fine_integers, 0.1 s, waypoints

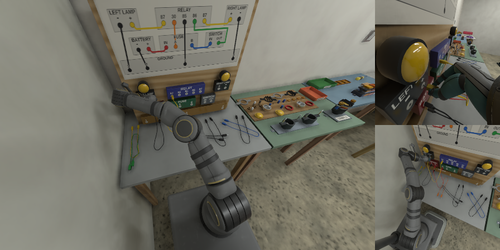R 630 184 220, 64 0 -77, 0 -100 0, 2, tips 13 27 105, 13 46 106, 5 38 53. Base. Head -15 48. Camera 16 139 669, 65 -17 -74, -26 -97 0
63045,18438,22047,29510,-15,10729,241,1261,2704,10513,1339,4642,10611,523,3768,5297,0,0,0,-2602,8390

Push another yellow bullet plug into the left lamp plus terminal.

63976,18686,21947,29532,43,10754,0,1659,5723,9106,1966,1649,8918,523,3768,5397,36,7,0,-2474,8342
